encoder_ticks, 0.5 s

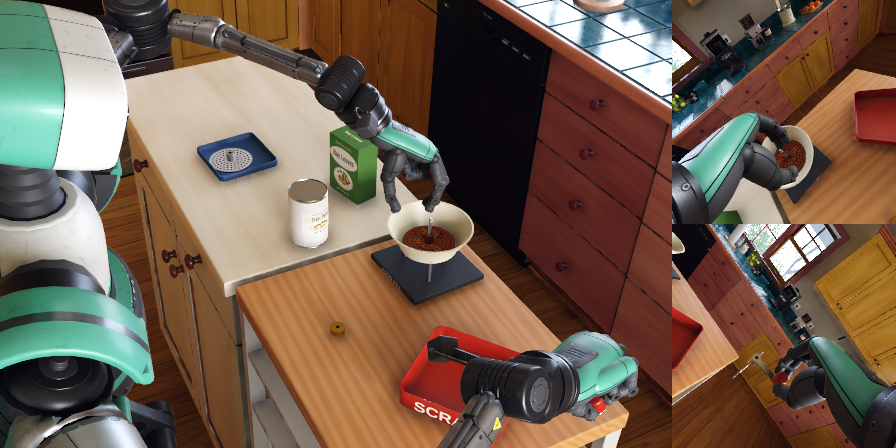R joints 80 72 -71 110 62 -38 14, 594 -252 197, 44 0 -90, 78 50 38, 10, tips 15 32 124, 23 58 126, 6 56 125, -10 43 56, -22 41 51. L joints 121 60 -117 108 79 -48 49, 552 199 161, -1 -15 -99, -99 13 -1, 35, tips 15 -21 124, 24 -71 125, 6 -71 125, -9 -41 66, -21 -39 60. Torso joints 265. Base. Camera 136 -771 922, 23 76 -61, 96 -29 0
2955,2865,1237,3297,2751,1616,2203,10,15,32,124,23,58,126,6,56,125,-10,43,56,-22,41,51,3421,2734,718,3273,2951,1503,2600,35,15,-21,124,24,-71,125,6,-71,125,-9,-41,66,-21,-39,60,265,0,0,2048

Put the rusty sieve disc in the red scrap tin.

2955,2865,1237,3297,2751,1617,2203,0,18,58,114,20,42,119,5,45,120,-10,43,55,-21,41,51,3386,2651,683,3162,2920,1527,2522,26,15,-23,124,24,-71,125,6,-71,125,-10,-40,66,-21,-39,59,265,0,0,2048
